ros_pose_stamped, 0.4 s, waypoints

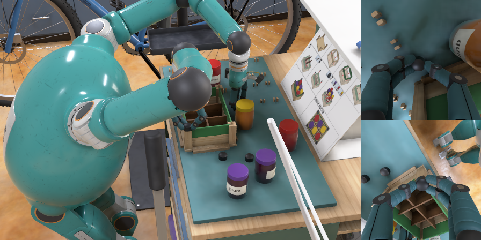R 318 -102 992, 1 0 -100, -87 50 -1, 15, tips 0 -16 144, 12 16 146, -12 16 146. L 503 74 913, 0 0 -100, -49 -87 0, 15, tips 0 14 145, 12 -18 146, -12 -18 147. Base. Camera 177 -1278 1935, 8 78 -62, 99 -13 -4
right_pose: {position: {x: 0.3176, y: -0.1018, z: 0.9924}, orientation: {x: -0.502, y: 0.865, z: -0.002, w: 0.004}}
right_gripper: {position: 0.0147}
right_thumb: {thumb_x: 0.0000, thumb_y: -0.0157, thumb_z: 0.1443}
right_index: {index_x: 0.0115, index_y: 0.0164, index_z: 0.1456}
right_middle: {middle_x: -0.0115, middle_y: 0.0159, middle_z: 0.1457}
left_pose: {position: {x: 0.5028, y: 0.0737, z: 0.9133}, orientation: {x: 0.967, y: -0.254, z: 0.000, w: 0.000}}
left_gripper: {position: 0.0146}
left_thumb: {thumb_x: 0.0000, thumb_y: 0.0136, thumb_z: 0.1447}
left_index: {index_x: 0.0115, index_y: -0.0182, index_z: 0.1461}
left_middle: {middle_x: -0.0115, middle_y: -0.0181, middle_z: 0.1465}
base: {forward: 0.0000, left: 0.0000, turn_left: 0.000}

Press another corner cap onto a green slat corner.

right_pose: {position: {x: 0.3176, y: -0.1018, z: 0.9914}, orientation: {x: -0.502, y: 0.865, z: 0.000, w: 0.001}}
right_gripper: {position: 0.0172}
right_thumb: {thumb_x: 0.0000, thumb_y: -0.0178, thumb_z: 0.1445}
right_index: {index_x: 0.0115, index_y: 0.0187, index_z: 0.1458}
right_middle: {middle_x: -0.0115, middle_y: 0.0182, middle_z: 0.1458}
left_pose: {position: {x: 0.5019, y: 0.0738, z: 0.9484}, orientation: {x: 0.967, y: -0.254, z: 0.000, w: 0.000}}
left_gripper: {position: 0.0011}
left_thumb: {thumb_x: 0.0000, thumb_y: -0.0055, thumb_z: 0.1357}
left_index: {index_x: 0.0115, index_y: -0.0022, index_z: 0.1401}
left_middle: {middle_x: -0.0115, middle_y: -0.0002, middle_z: 0.1395}
base: {forward: -0.0001, left: 0.0002, turn_left: 0.000}
